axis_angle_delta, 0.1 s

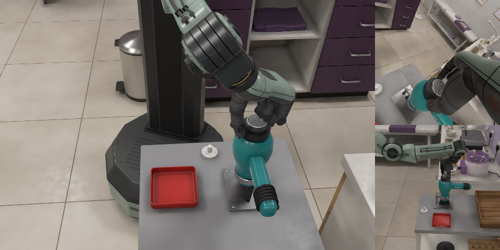R 564 434 218, 0 0 -100, -71 70 0, 33, tips 20 21 149, 20 92 150, 8 54 76, -14 52 68. Base. Camera 1144 485 747, -69 -23 -68, -32 95 0

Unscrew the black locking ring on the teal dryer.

position: 0.0 0.0 0.0; rotation: -0.01 0.00 -1.00 1.0; gripper: 3.3; thumb: 0.0 -0.1 0.0; index: -0.1 0.0 0.0; middle: 0.0 0.0 0.0; ring: 0.0 0.0 0.0
base: 0.0 0.0 0.0
